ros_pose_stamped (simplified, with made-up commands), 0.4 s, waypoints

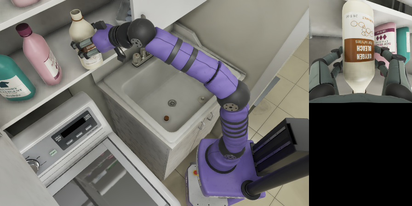R 651 -203 867, 82 -36 -45, 40 92 0, 68, tips 19 -46 146, 18 38 146, -18 36 146, -18 -45 146. Camera 397 338 1353, 2 -53 -85, -100 -4 0
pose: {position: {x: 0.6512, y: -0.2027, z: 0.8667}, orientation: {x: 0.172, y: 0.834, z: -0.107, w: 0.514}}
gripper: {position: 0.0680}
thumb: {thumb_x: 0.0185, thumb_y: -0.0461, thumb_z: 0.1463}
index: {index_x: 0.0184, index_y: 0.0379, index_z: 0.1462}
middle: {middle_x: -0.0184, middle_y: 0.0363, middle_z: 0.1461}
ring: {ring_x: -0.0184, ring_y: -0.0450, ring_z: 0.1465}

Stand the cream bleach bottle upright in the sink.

pose: {position: {x: 0.5697, y: -0.1853, z: 0.8355}, orientation: {x: 0.184, y: 0.834, z: -0.111, w: 0.508}}
gripper: {position: 0.0532}
thumb: {thumb_x: 0.0184, thumb_y: -0.0249, thumb_z: 0.1436}
index: {index_x: 0.0184, index_y: 0.0083, index_z: 0.1384}
middle: {middle_x: -0.0184, middle_y: 0.0065, middle_z: 0.1376}
ring: {ring_x: -0.0184, ring_y: -0.0151, ring_z: 0.1416}
